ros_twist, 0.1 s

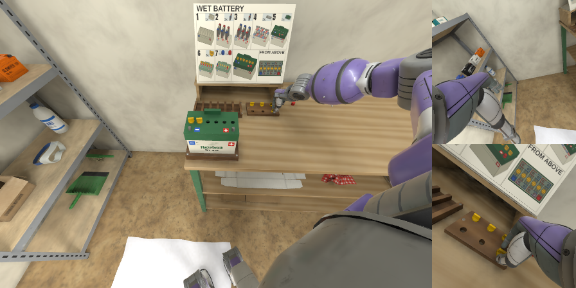R 503 -559 884, 5 -2 -100, 88 -48 5, 8, tips 15 31 125, 15 63 125, 6 43 74, -10 40 66. L 331 398 1095, 0 0 -100, -100 0 0, 96, tips 15 12 123, 21 -106 124, 4 -106 125, -13 -107 122. Base. Head -27 53. Camera 121 -34 1370, 53 -28 -80, -46 -89 0

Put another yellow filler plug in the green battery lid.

right_twist: {linear: {x: 0.000, y: 0.000, z: 0.000}, angular: {x: 0.00, y: 0.00, z: 0.00}}
right_gripper: {position: 0.002}
right_thumb: {thumb_x: 0.001, thumb_y: 0.030, thumb_z: 0.000}
right_index: {index_x: 0.005, index_y: -0.024, index_z: 0.000}
right_middle: {middle_x: 0.000, middle_y: 0.000, middle_z: 0.000}
right_ring: {ring_x: 0.000, ring_y: 0.000, ring_z: 0.000}
left_twist: {linear: {x: 0.000, y: 0.000, z: 0.000}, angular: {x: 0.00, y: 0.00, z: 0.00}}
left_gripper: {position: 0.096}
left_thumb: {thumb_x: 0.000, thumb_y: 0.000, thumb_z: 0.000}
left_index: {index_x: 0.000, index_y: 0.000, index_z: 0.000}
left_middle: {middle_x: 0.000, middle_y: 0.000, middle_z: 0.000}
left_ring: {ring_x: 0.000, ring_y: 0.000, ring_z: 0.000}
cmd_vel: {linear: {x: 0.000, y: 0.000}, angular: {z: 0.00}}
head: {pan: 0.00, tilt: 0.00}
